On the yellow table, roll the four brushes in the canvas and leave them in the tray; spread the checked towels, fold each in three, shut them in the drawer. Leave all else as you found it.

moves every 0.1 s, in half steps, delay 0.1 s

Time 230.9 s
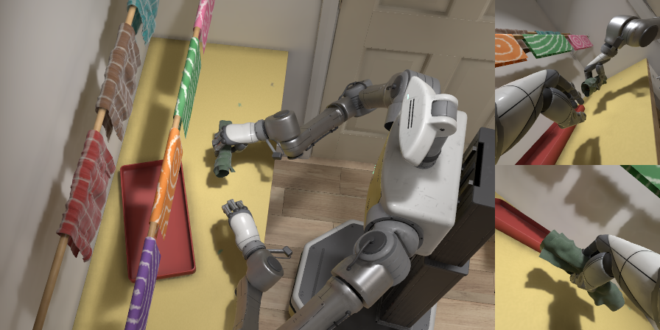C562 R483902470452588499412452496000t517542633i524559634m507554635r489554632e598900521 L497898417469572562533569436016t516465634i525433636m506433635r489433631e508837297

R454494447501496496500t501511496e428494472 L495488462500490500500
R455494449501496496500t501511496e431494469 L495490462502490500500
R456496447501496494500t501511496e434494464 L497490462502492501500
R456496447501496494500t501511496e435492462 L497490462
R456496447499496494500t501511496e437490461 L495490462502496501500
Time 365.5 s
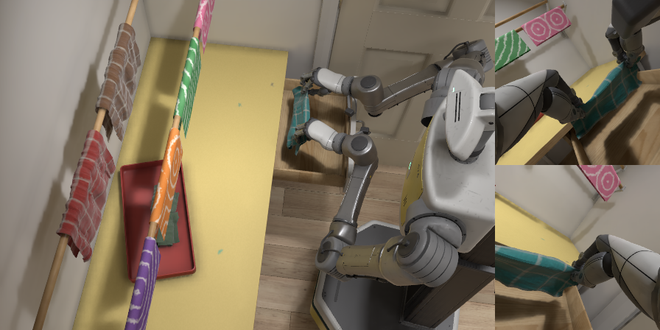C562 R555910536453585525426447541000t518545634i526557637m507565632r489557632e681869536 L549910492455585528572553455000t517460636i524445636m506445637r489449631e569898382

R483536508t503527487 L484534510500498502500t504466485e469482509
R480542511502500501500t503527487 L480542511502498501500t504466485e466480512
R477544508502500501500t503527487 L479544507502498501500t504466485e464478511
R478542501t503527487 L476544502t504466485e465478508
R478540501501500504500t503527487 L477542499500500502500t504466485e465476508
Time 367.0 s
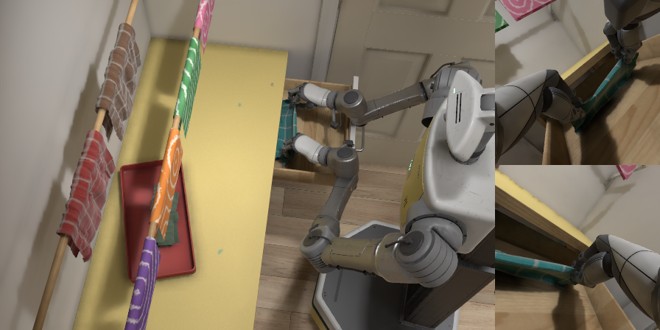C562 R546936539455586524424449540000t518545634i527557637m507565632r489557632e672883527 L543938494458587526575549455000t517460635i524445636m506445637r489449631e558890387

R500500502500500500500t503527487 L498496500500500502500t504467485
Rt503527487 Lt504467485
Rt503527487 Lt504467485
Rt503527487 Lt504467485
Rt503527487 Lt504467485
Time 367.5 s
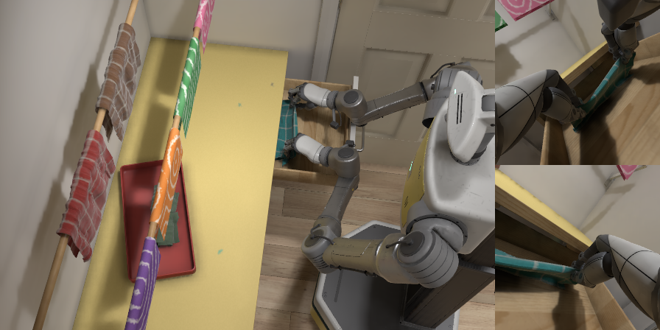C562 R546936539455586524424449540000t518545634i527557637m507565632r489557632e672883527 L543938495458587526574549455000t517460635i524445636m506445637r489449631e558891387

R500496500500500500500t503527487 Lt504467485
R502490500t503527487 Lt504467485
R504482499t503527487 Lt504467485
R506482499t503527487 Lt504467485
Rt503527487 Lt504467485
Rt503527487 Lt504467485
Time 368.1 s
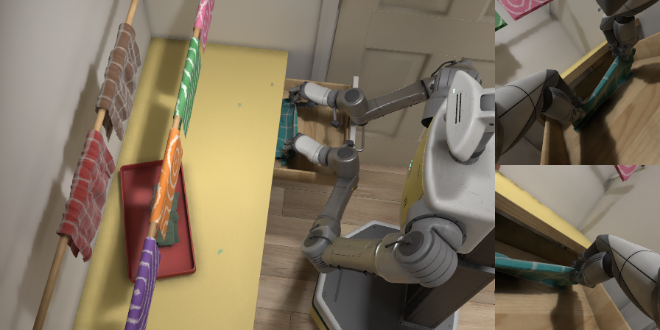C562 R547933539455586524424449540000t518545634i527557637m507565632r489557632e673882528 L543938495458587526574549455000t517460635i524445636m506445637r489449631e558891387

Rt503527487 Lt504467485
Rt503527487 Lt504467485
R502496500t503527487 L500496498t504467485
R500492500497500497500t503527487 L498486499499500496500t504467485
R500486500497500495500t503527487 L498474499497500495500t504467485
R500482498496500493500t503527487 L497468497497500495500t504467485e475482506
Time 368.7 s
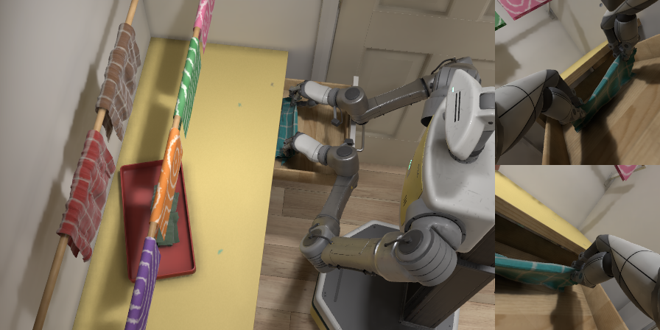C562 R547932539457587523423451541000t518545634i527557637m507565632r489557632e673881529 L542937495459588525575548455000t517460635i524445636m506445637r489449631e558891387

R500482498496502493500t503527487 L497466497497500495500t504467485e464472511
R500484498496502493500t503527487 L495466497495500495500t504467485e467472510
R501486498496500493500t503527487 L498470499494500493500t504467485e472476511
R506492499496500493500t503527487 L504484499496500493500t504467485e478480511
R512500497496500493500t503527487 L510498498497500495500t504467485e488486511
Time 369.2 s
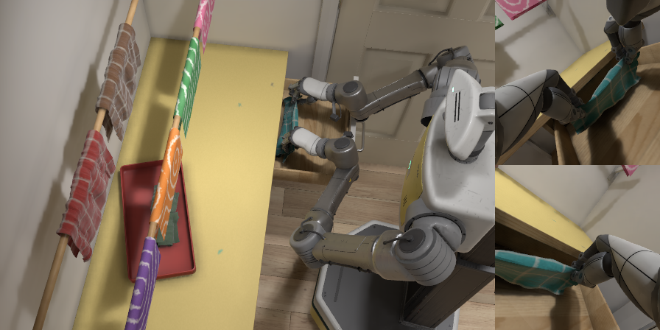C562 R547929539462591520420458543000t518545634i527557637m507565632r489557632e671876536 L542929495464591522578542453000t517460635i524446636m506445637r489449631e550885388

R516506496496500491500t503527487 L516506496494500493500t504467485e500494508
R520510497496500491500t503527487 L521510495494500491500t504467485e508502506
R522512497496500491500t503527487 L522512497493500489500t504467485e510506506
R524512496496500491500t503527487 L522514497494500491500t504467485e512506505
R522512497496500491500t503527487 L523514494494500491500t504467485e512506505
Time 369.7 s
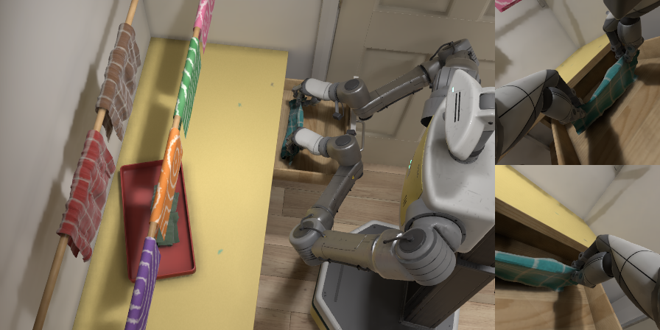C562 R552932538470594516417466544000t518545634i527557637m507565632r489557632e671872539 L546932494471594517580533451000t517460635i524446636m506445637r489449631e550884390

R523514494496500491500t503527487 L523514494496498493500t504467485e512506505
R524516496496500491500t503527487 L522514497496500493500t504467485
R522514499496500491500t503527487 L522514497496500493500t504467485
R520516497496500493500t503527487 L521516495496500491500t504467485
R519516495496500493500t503527487 L519518495494500493500t504467485
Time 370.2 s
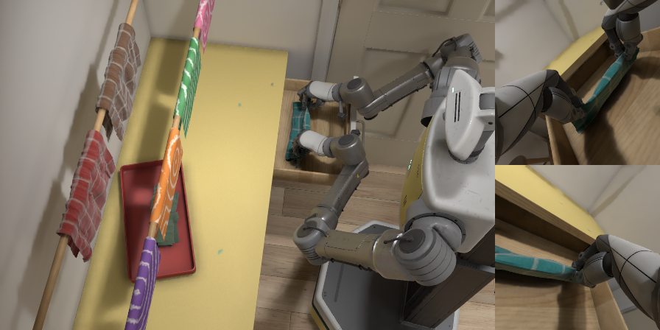C562 R558936538477597512415474545000t518545634i527557637m507565632r489557632e672868541 L552936494478597513583526450000t517460635i524446636m506445637r489449631e553886391

R519518495496500493500t503527487 L518518496494500493500t504467485
R518516498496500493500t503527487 L518518496496500493500t504467485
R516516498497500495500t503527487 L516516496497500495500t504467485
R514516499497500495500t503527487 L516516496497500495500t504467485
R514516497497500495500t503527487 L514516497497500495500t504467485
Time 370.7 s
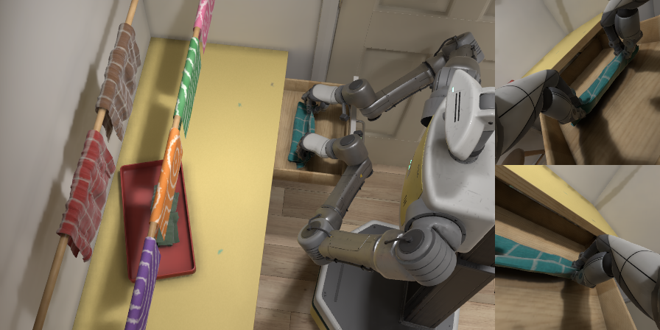C562 R562941537483598509413481546000t518545634i527557637m507565632r489557632e674867541 L557941493484598510584519449000t517460635i524446636m506445637r489449631e556888392

R512514497t503527487 L511516495t504467485
R510510498500500498500t503527487 L509512496500500498500t504467485
R506506499500500498500t503527487 L507508496500500498500t504467485
R504502499t503527487 L503504497t504467485
Rt503527487 Lt504467485
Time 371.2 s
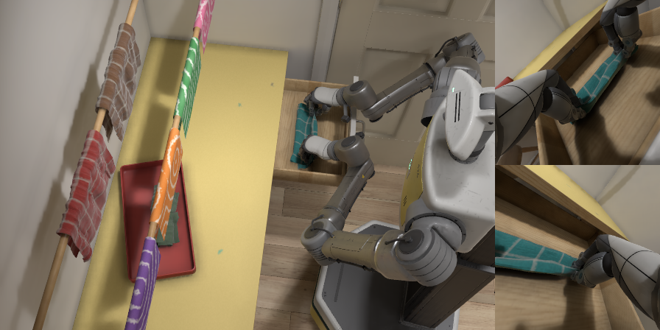C562 R565944537486599507413484546000t518545634i527557637m507565632r489557632e674867541 L559945493486599508585516449000t517460635i524446636m506445637r489449631e558889392

Rt503527487 Lt504467485
Rt503527487 Lt504467485
Rt503527487 Lt504467485
Rt503527487 Lt504467485
Rt503526488i494479491 Lt504468486i497517493m500511494
R502498500t501515493i496489495m500502501r500505500 L503498497t502479492i499505498m501502497r500493501
R504498499t498495499i499506499m500507503r500509499 Lt499499497i501491500m501489498r500485501
R506498499t497482500i500515499m500510503r500513500 L505498497t498512499i502482500m500483499r500479501
R505496497t497479501i499519500r500509500 L503496497t497516500i501481499m499485499r500487500
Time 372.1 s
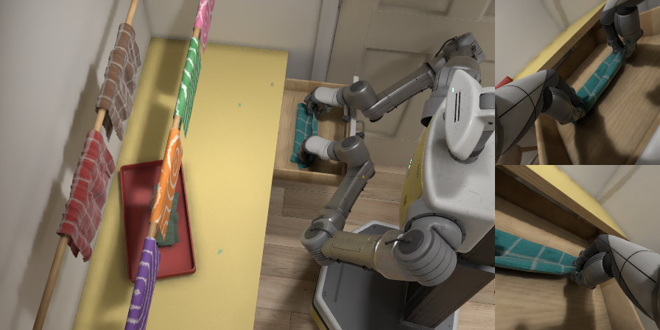C562 R565945537486599507413484546004t518544633i525561636m507569634r489563631e674867541 L559945493486599508585516449002t517458634i524441637m507440635r488439632e559889392

Ri499513499r500510500 L504496499i501485499m499488500r500490499
R503496497t499494500i499504499 L504496499t499506500i500495499m500495500
R503498497t500499500 L506498499t500501500
R505498497t500501500 Li500501500e497494505
L503498497
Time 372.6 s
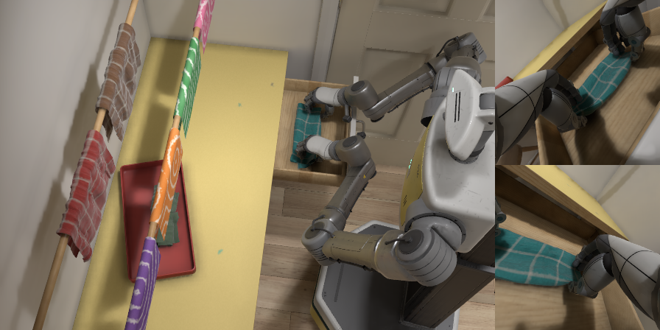C562 R566944537486599507413484546033t514526634i524575635m507575635r489575631e675867541 L560944493487599508585516449033t515474634i525425635m507425635r488425631e559890392

R504496499 L503496497
hold
hold
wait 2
R505496497500500498500 L505498497
R509496496 L510496498500500498500
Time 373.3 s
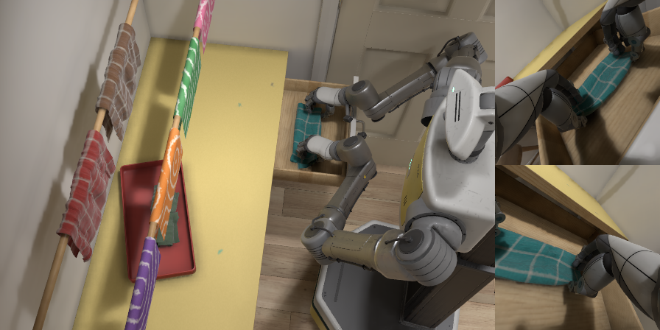C562 R567944537486599507413484547032t515526634i524575635m507575635r489575631e676867541 L561944492487599508585516449032t515473634i525425635m507425635r488425631e559889392

R514492497 L514492497
R516488496 L514486497
R514478497e508482508 L514478497500500502500
R510470498503500503500e510482508 L510470498501500504500
R506460499504500509500e518486500 L505462497504500509500
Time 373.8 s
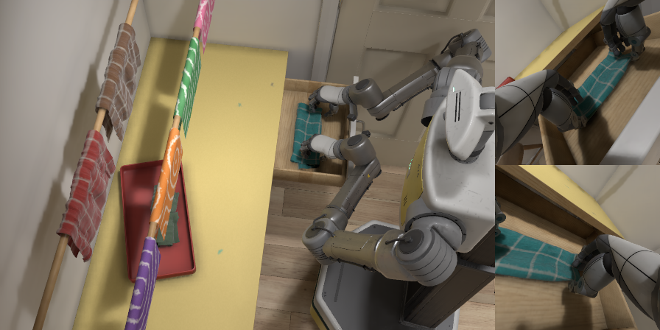C562 R570941536487599507413485546032t515526634i524575635m507575635r489575631e678864542 L564941492487599508585516449032t515473634i525425635m507425635r488425631e559890392

R503454495508500515500e525490492 L503452497509500512500
R501442496510500518500e530492487 L501442498510500516500
R497432497511500520500 L497434497511500520500
R496430499511500520500 L495430497513500521500
R493432498511500522500 L493432498513500521500e481484509
